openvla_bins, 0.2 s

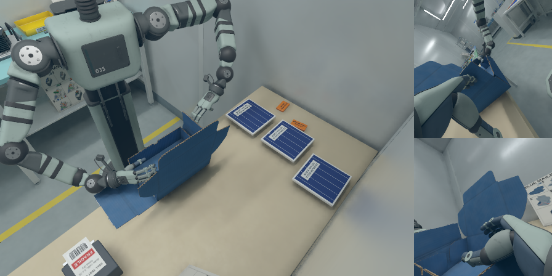R -215 95 991, 74 -45 50, 64 21 -74, 57, tips 19 5 105, 18 75 105, 4 75 105, -11 76 102. L -23 -85 1132, -15 77 62, 59 -43 69, 81, tips 13 31 89, 18 -109 91, 3 -110 91, -11 -111 88. Base. Camera 1710, 2 -65 -76

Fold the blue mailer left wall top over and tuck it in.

129 131 131 150 111 142 199 125 128 127 128 128 128 128 128 128 128 128 129 118 138 114 134 139 132 255 128 124 130 128 131 129 128 130 128 127 131 130 128 128 128
